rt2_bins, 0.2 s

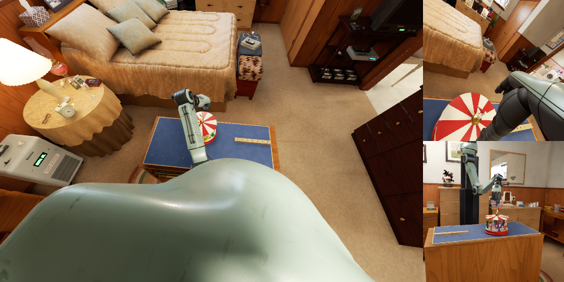R 596 298 1035, 3 0 -100, 97 -25 3, 80, tips 20 -13 147, 20 120 150, 8 52 89, -13 49 79. Base. Head 21 62. Camera 68 24 1726, 45 17 -88, 37 -93 0

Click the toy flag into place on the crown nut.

0 127 128 122 128 128 128 77 128 128 128 128 128 128 128 128 128 128 128 128 128 128 128 128 128
